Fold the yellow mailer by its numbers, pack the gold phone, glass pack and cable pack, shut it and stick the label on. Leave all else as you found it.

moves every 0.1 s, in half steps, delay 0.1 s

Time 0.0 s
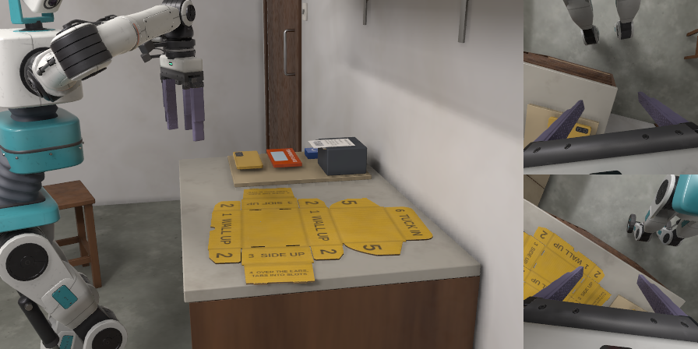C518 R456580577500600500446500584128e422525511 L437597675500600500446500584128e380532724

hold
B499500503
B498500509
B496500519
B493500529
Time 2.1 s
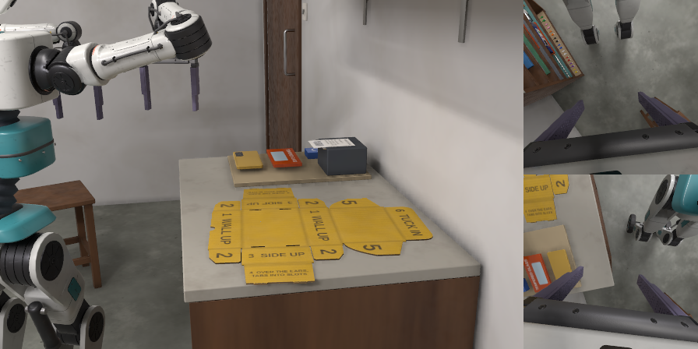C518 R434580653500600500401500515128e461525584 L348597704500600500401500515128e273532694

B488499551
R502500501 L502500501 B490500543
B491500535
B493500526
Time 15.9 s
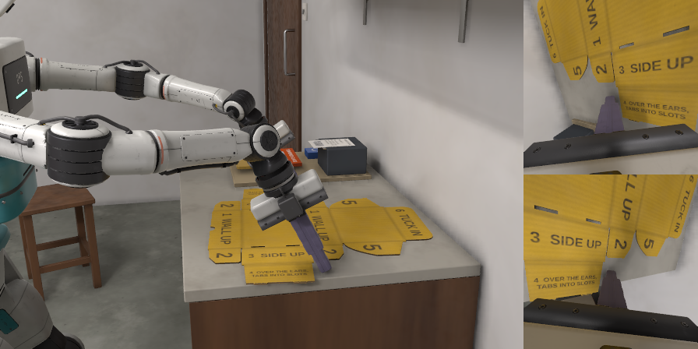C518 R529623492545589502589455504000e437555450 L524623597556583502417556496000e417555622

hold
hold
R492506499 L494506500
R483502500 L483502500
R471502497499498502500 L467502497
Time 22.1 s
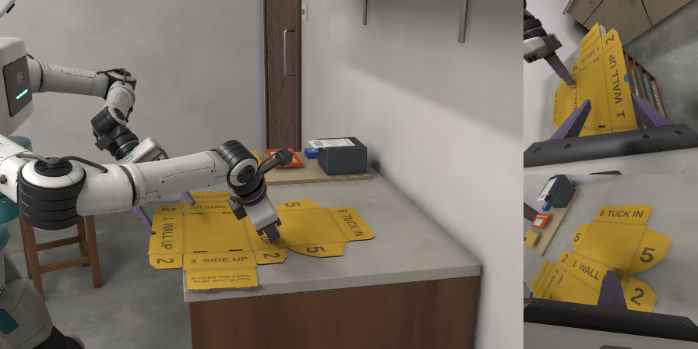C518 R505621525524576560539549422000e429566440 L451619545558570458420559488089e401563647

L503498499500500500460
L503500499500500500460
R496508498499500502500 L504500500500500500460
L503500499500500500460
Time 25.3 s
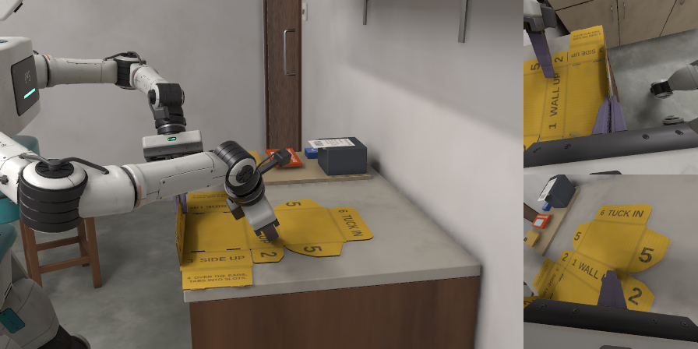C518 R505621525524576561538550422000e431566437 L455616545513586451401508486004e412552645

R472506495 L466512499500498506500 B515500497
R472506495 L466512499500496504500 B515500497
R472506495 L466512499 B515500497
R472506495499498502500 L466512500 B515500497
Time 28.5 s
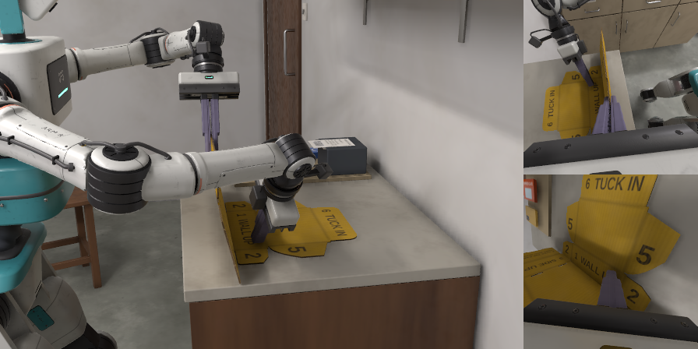C518 R497622524475580554524559423000e450564447 L477583547505587450401498486003e432538641

L544504504e510506485
R496506499 L532506501e506500489
R498500495 L521508501501498498500
R510474480 L517508500500500500500
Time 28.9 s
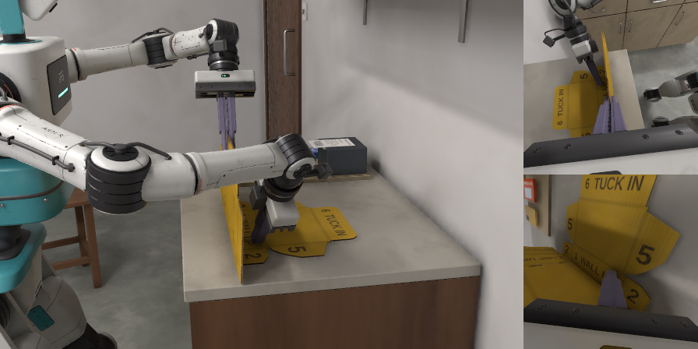C518 R497622523474580554524559423000e450564447 L484583548506586450401498485003e433538639

R524444460 L517508500500500500500
R528430449 L516510502499500502500
R522432442 L518508504500498504500
R516436435 L522506504500498504500
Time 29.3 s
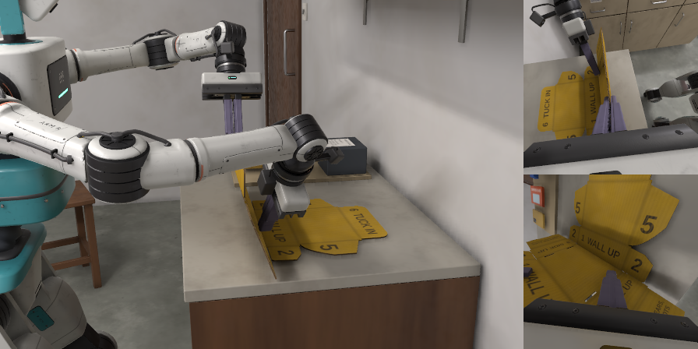C518 R502609513474580554523559423000e451558445 L487584548504587450401496485003e435539637

R515438431 L528506504498500506500
R513440430 L538512506498500510500
R513440432 L548520507498500512500
R513442432 L551528506498500512500
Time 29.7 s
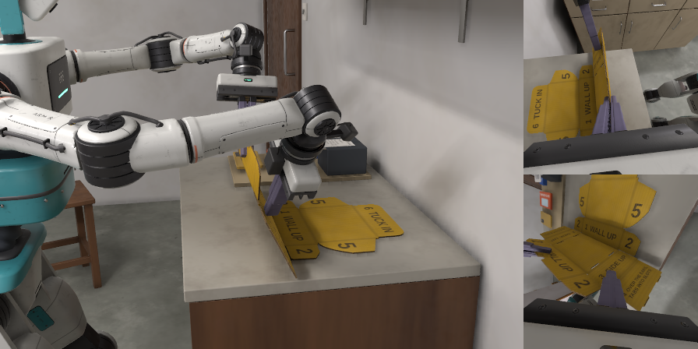C518 R505595498474580554523559423000e450551442 L495587549497586449402488486003e438541629

R513440432 L553532507498498512500
R513440432 L545532506498498512500
R511446436498498499500 L532526506498500510500
R497466452499490491500 L506502502499500508500
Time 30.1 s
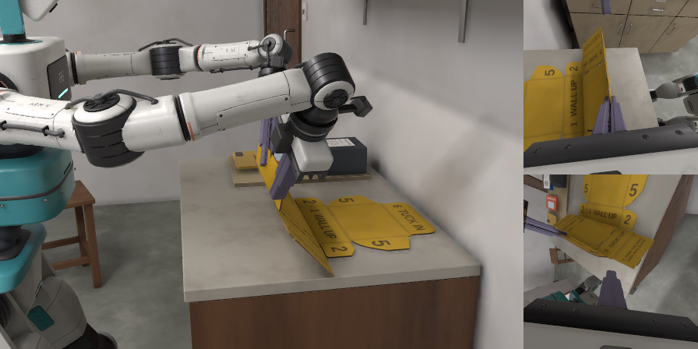C518 R507582483474580554524559423000e451543443 L504593550489585448403479486003e442543615

R481488471503482482500 L477478498499498508500
R474498479504478478500 L452462493497498514500
R472498479504478478500 L431460489497500518500
R474500479505478476500 L419470489497502520500
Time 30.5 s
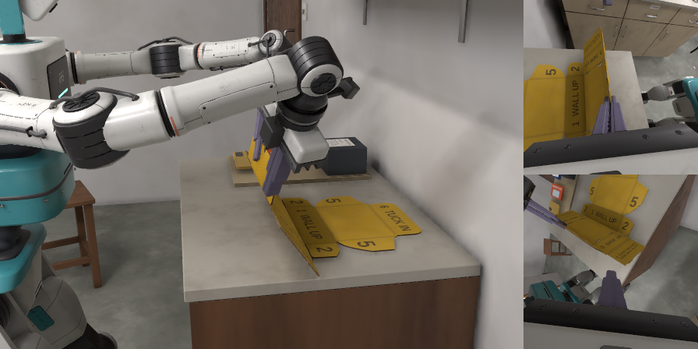C518 R502581477479583552544556429000e445544434 L495586549482583447406470485003e441542620

R474498479505478476500 L411482488496502522500
R473498481504478478500 L407498486495500524500
R473498481504478478500 L407512486495500524500
R475498480504478478500 L411530488495502524500
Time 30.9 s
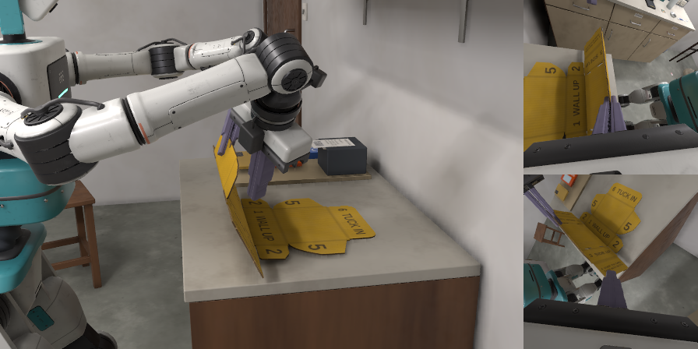C518 R497580473485584552564548440000e436546425 L475586546470578445411456486003e438546630

R473500481504476478500 L417544488496502522500
R474500484504478478500 L425562489498500523500
R471502487504478478500 L435572491496500522500
R467504490503476480500 L447582493496500522500e489550507
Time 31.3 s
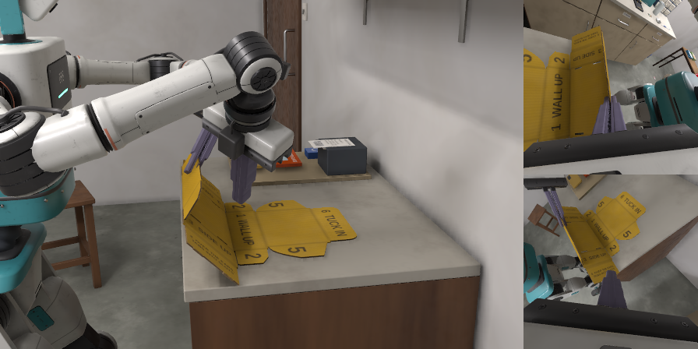C518 R491580469491585552581536454000e427547418 L458598544458570443420442488003e435556636

R466506494503474482500 L462586494496500522500
R463508497502472484500 L476580495497500518500
R460510500502472484500 L488568498499500515500
R460510504502472484500 L496546499
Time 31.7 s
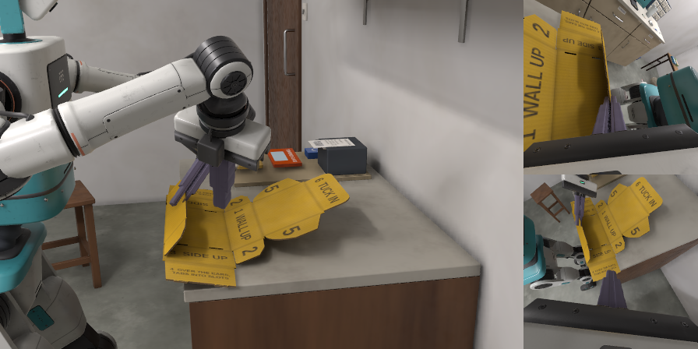C518 R482582468493585551593525472000e419547413 L452615543448563442428431490003e433566634

R457512505501472485500 L498528499500500500500
R459512506501472485500 L496512500503500486500
R459512506502472484500 L494500500504500474500
R459512508502472484500 L494496500506500468500
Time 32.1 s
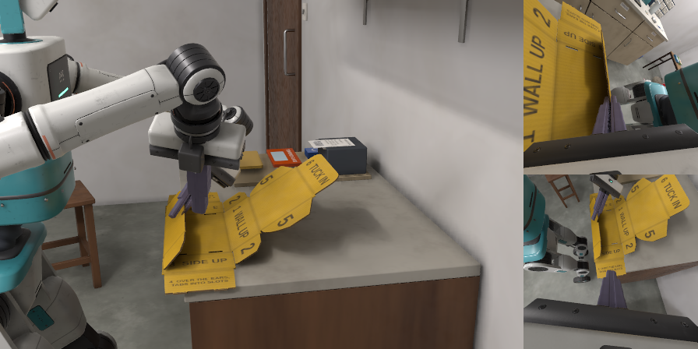C518 R473585470493586550599513493000e411546409 L451618543455568443422439488003e432566637

R459512508501474485500 L494496500506500468500
R460516511501474485500 L492498499505500470500
R460520517501476485500 L491498501505500470500
R453530529501486492500 L491498501506500468500
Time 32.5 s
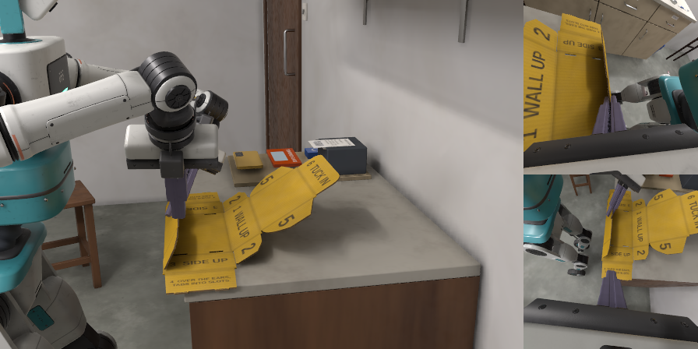C518 R464588472493587550599501513000e403545407 L450617542474580445409461486003e429561644

R447540544 L491500501506500468500
R446544552 L492500499505500470500
R448546553 L490500498505502470500
R448546553 L489502500505502470500
